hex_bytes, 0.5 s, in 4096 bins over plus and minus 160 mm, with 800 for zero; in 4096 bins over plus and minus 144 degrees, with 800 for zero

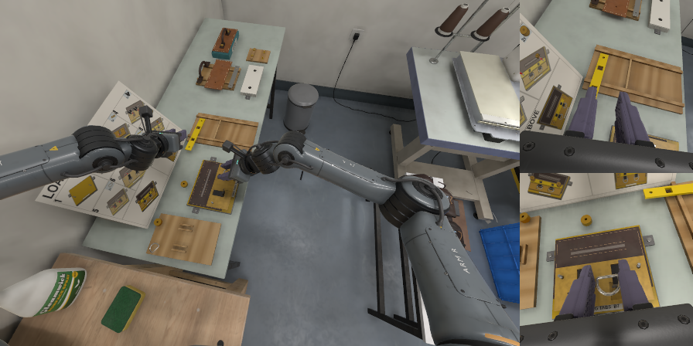R -125 623 284, -70 71 13, 18 0 98, 32. L -276 548 391, 8 67 74, 99 0 -10, 27. Base. Camera 1550, 0 91 41, 100 0 0

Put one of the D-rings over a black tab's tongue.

75E87887D800800806FF6800800800800800800B79800800800
